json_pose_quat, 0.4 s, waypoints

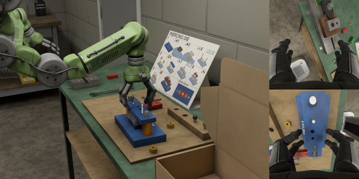R 489 -201 123, -1 -1 -100, -100 6 1, 65, tips 18 -41 147, 18 41 147, -18 41 146, -18 -40 146. L 287 521 166, 44 21 -87, 86 -38 34, 126, tips 18 74 147, 18 -74 147, -18 -74 147, -18 74 147. Base. Camera 14 -1324 616, 36 87 -34, 92 -40 -4
{"right": {"position": [0.489, -0.201, 0.123], "rotation": [0.005, 0.684, -0.729, 0.000], "gripper": 0.065, "thumb": [0.018, -0.041, 0.147], "index": [0.018, 0.041, 0.147], "middle": [-0.018, 0.041, 0.146], "ring": [-0.018, -0.040, 0.146]}, "left": {"position": [0.287, 0.521, 0.166], "rotation": [0.042, 0.793, 0.554, 0.251], "gripper": 0.126, "thumb": [0.018, 0.074, 0.147], "index": [0.018, -0.074, 0.147], "middle": [-0.018, -0.074, 0.147], "ring": [-0.018, 0.074, 0.147]}, "base": [0.000, 0.000, 0.000]}

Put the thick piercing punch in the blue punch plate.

{"right": {"position": [0.492, -0.202, 0.131], "rotation": [0.003, 0.690, -0.723, 0.003], "gripper": 0.058, "thumb": [0.018, -0.035, 0.147], "index": [0.018, 0.035, 0.147], "middle": [-0.018, 0.035, 0.146], "ring": [-0.018, -0.034, 0.146]}}
